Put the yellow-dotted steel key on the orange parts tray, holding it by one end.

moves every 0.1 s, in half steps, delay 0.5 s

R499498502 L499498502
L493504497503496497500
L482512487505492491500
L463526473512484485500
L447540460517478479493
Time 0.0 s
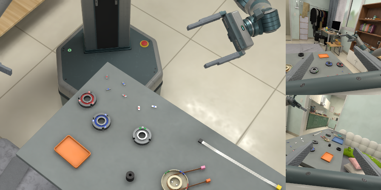C557 R404814460590507457459481411128e361855559 L561796490408507461461468586128e629839587

L434550453521474474500
L431558452522470470492
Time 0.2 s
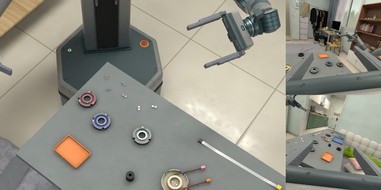C557 R404814460590507457459481411128e361855559 L561796490408507461460468586128e629839587

L431560452523468468500
L432562453523468468491
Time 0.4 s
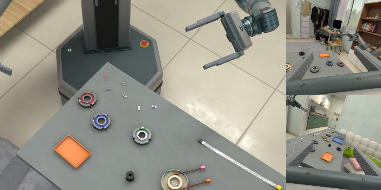C557 R404814460590507457459481411128e361855559 L559798488410511458457467584128e630838587

L434564453523468468500e472482416
L434566453525468469491
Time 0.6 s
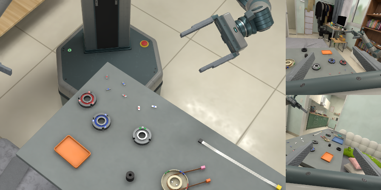C557 R404814460590507457459481411128e361855559 L554802485414520453449466579121e631835585

L436568454525466469500
L438568455525466469491
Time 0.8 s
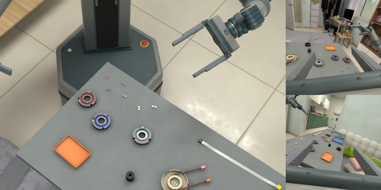C557 R404814460590507457459481411128e361855559 L548807481420530448440465572113e632832582

L442570456523466468500
L443572459523468468492
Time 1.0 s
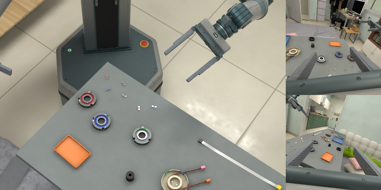C557 R404814460590507457459481411128e361855559 L543812477427540444432467565104e631829576

L445574460524468466500
L449574461524468466497
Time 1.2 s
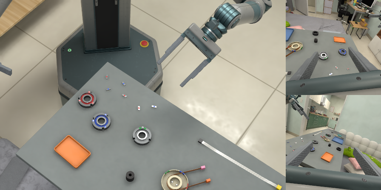C557 R404814460590507457459481411128e361855559 L538818473436550441424468556095e627829568

L453578461525468467500
L459580463525468469500
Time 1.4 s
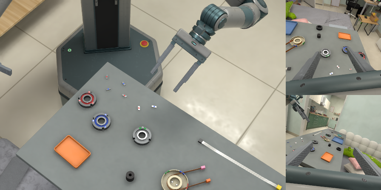C557 R403814460590507457459481411128e361855559 L533823470446559440417472547086e621829560

L467580464522470470500
L476576467520472471500
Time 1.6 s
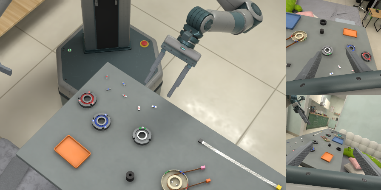C557 R403814460590507457459481411128e361855559 L529829466456567439411476538078e614830552

L484566475518476475500
L492552482513482482500e450486464
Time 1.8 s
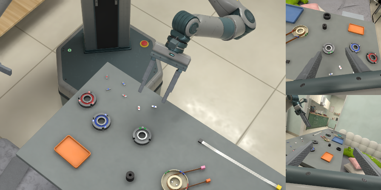C557 R403814460590507457459481411128e361855559 L525836463468574441406482529075e606829544

L498534489509488488500e473486477
L502518494
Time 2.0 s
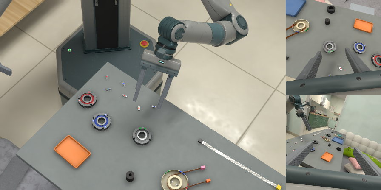C557 R403814460590507457459481411128e361855559 L521842460479580444403488520075e598829537

hold
hold
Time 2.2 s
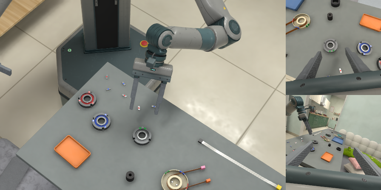C557 R403814460590507457459481411128e361855559 L520848457489584447401495513075e592829533

hold
L501498503500500500500
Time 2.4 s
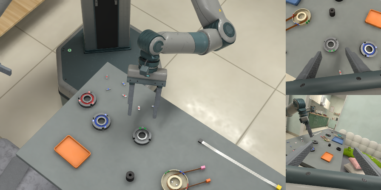C557 R403814460590507457459481411128e361855559 L519852456495586450400499509075e589827531

hold
L502500501500500500476
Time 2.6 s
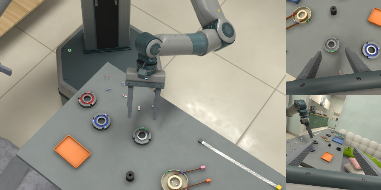C557 R403814460590507457459481411128e361855559 L519853455496587450400500507075e589827530

L504512495
L505524487500500500460
L508536479500500500476
L507540477500498500488
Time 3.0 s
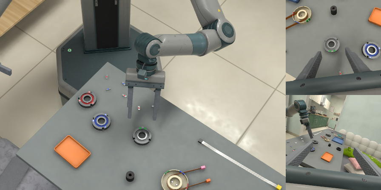C557 R403814460590507457459481411128e361855559 L519853455496587450400500507075e589827530

L506538479
L505532482
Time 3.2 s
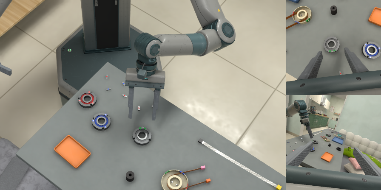C557 R403814460590507457459481411128e361855559 L519853455496587450400500507051e589827530

L502524488
L503518493
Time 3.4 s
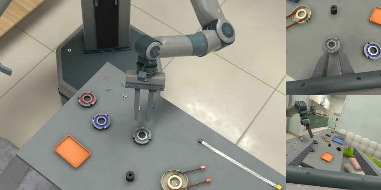C557 R403814460590507457459481411128e361855559 L520856454496587450400500507027e588828531

L501510498
hold
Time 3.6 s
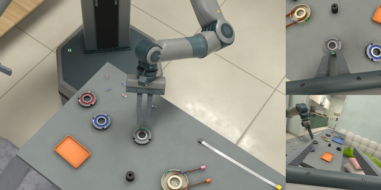C557 R403814460590507457459481411128e361855559 L520859452497587451400500507018e588829531

hold
L501498503500500500483
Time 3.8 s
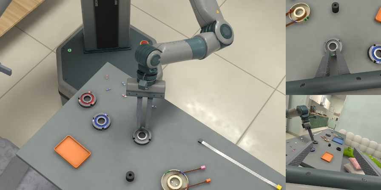C557 R403814460590507457459481411128e361855559 L520862450497587450400500506018e588830531

hold
hold
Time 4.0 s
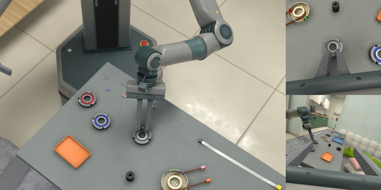C557 R403814460590507457459481411128e361855559 L520863450497587450400500506018e588830532

hold
hold
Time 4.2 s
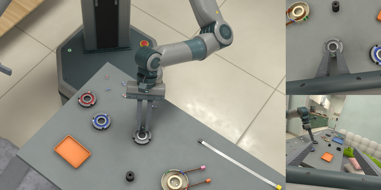C557 R403814460590507457459481411128e361855559 L520863450497587450400500506018e587830532

hold
hold
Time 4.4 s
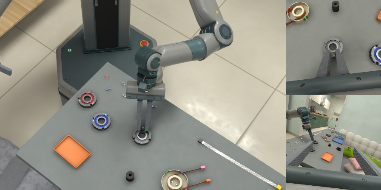C557 R403814460590507457459481411128e361855559 L520863450497587450400500507006e587830532

hold
hold
L503496503
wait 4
L501490503
L501480503
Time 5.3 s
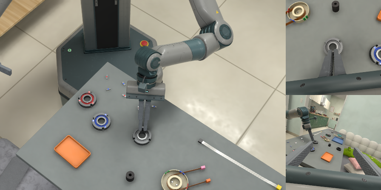C557 R403814460590507457459481411128e361855559 L520863450497587450400500507006e588830532

L501464503
L497454501
L481450495498502499500
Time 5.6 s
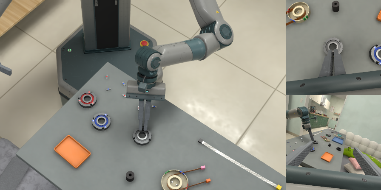C557 R403814460590507457459481411128e361855559 L521863450497587450400500507006e588830532

L457450484498504499500
L425458471498508499500
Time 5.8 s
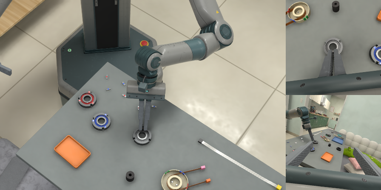C557 R403814460590507457459481411128e361855559 L521862450497587450400500506006e588830531

L401466462497508501500
L383478458497510501500
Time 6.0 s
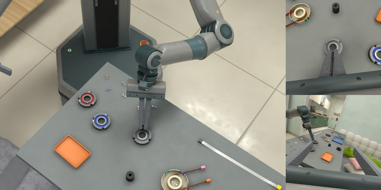C557 R403814460590507457459481411128e361855559 L521859450497587450400500507006e588828531

L374484454496510500500
L370492453496510500500
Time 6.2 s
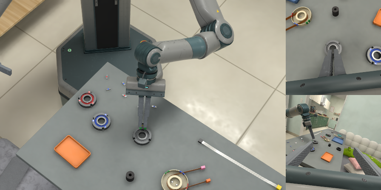C557 R403814460590507457459481411128e361855559 L518855449497587450400500507006e586826529

L369496452496510500500
L369502452495510502500
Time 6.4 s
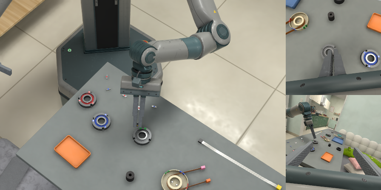C557 R403814460590507457459481411128e361855559 L511852446496587450400500510006e580824525

L370506453495510502500
L378510455495510502500
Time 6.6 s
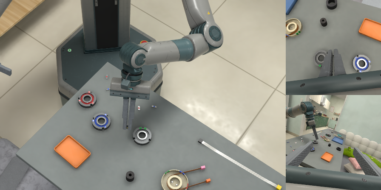C557 R403814460590507457459481411128e361855559 L502851443494586450401500512006e572822521

L389516460496510500500
L404524465496508500500
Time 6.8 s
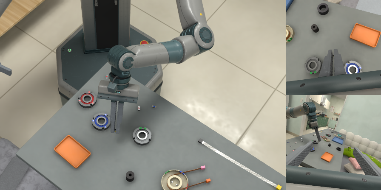C557 R403814460590507457459481411128e361855559 L491851439493586449401501515006e563820518

L421528472497506501500e424476497
L443534480497504501500e445482498
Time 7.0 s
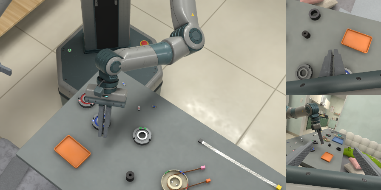C557 R403814460590507457459481411128e361855559 L481852435491586449401500517006e554818516

L466538487
L485534494
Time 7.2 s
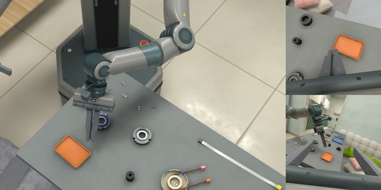C557 R403814460590507457459481411128e361855559 L472853431490585449402500520006e545816515

L494526498
L499516502
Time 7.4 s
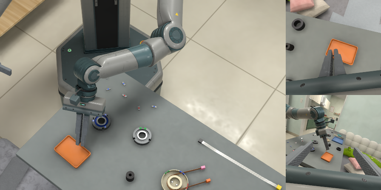C557 R403814460590507457459481411128e361855559 L465855429489585448402501522006e538814515

hold
hold
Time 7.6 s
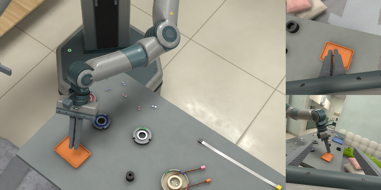C557 R403814460590507457459481411128e361855559 L461858427489585448403501522006e535813514

hold
hold
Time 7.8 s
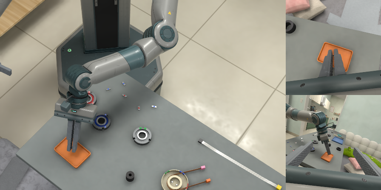C557 R403814460590507457459481411128e361855559 L460861427488585448403501523006e534814515

L501498503499500502524
hold
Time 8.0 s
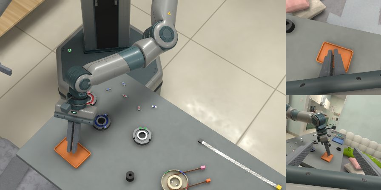C557 R403814460590507457459481411128e361855559 L460862427488585448403500523006e534814515

hold
L502496501500500500500
L503490503
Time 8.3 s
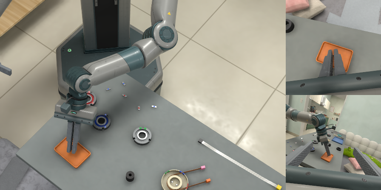C557 R403814460590507457459481411128e361855559 L460862427488585448403500523006e534814515

L503476508
L505456519
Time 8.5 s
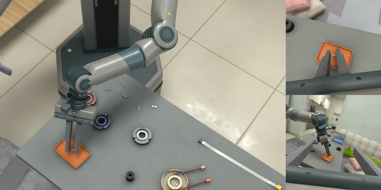C557 R403814460590507457459481411128e361855559 L460862427488584448403500523030e534815515

L508434529
L511416538
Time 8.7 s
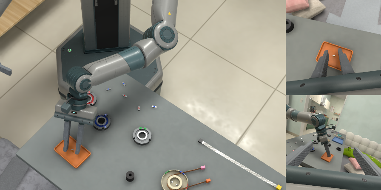C557 R403814460590507457459481411128e361855559 L460862427488584448403500523030e534815515

L513404545
L512408547
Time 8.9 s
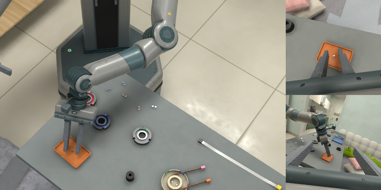C557 R403814460590507457459481411128e361855559 L460861427488584448403500523030e535814515

L510420540
L508442529
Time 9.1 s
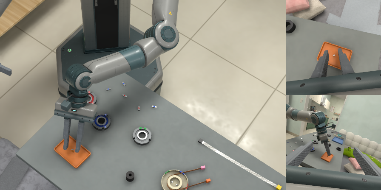C557 R403814460590507457459481411128e361855559 L460857429488584448403500523030e536813514

L505466519
L503484510
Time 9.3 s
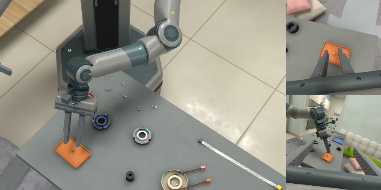C557 R403814460590507457459481411128e361855559 L461850432488584447403500523030e539811513

hold
hold
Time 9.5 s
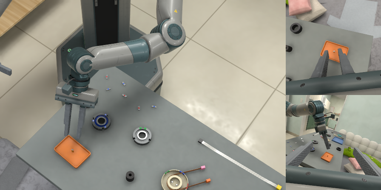C557 R403814460590507457459481411128e361855559 L462843435488584447403500523030e541808513

hold
hold
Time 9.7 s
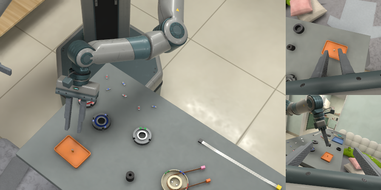C557 R403814460590507457459481411128e361855559 L462840437488584448403500523030e542807512

hold
hold
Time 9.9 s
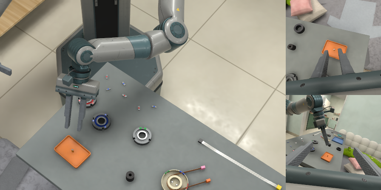C557 R403814460590507457459481411128e361855559 L462839437488584448403500523030e542807512

hold
hold
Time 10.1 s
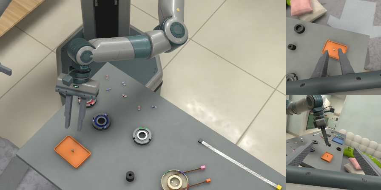C557 R403814460590507457459481411128e361855559 L462839437488584448403500523030e542806512

hold
hold
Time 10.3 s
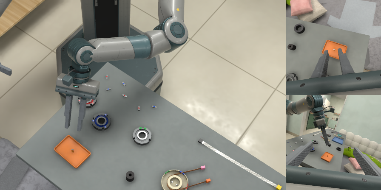C557 R403814460590507457459481411128e361855559 L462839437488584448403500523030e542806512

hold
hold
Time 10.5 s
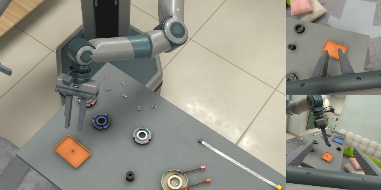C557 R403814460590507457459481411128e361855559 L462839437488584448403500523030e542806512

hold
hold
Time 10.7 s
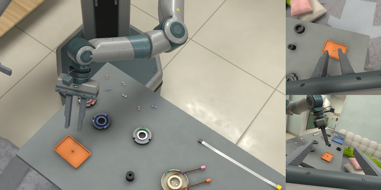C557 R403814460590507457459481411128e361855559 L462839437488584448403500523030e542806512

done
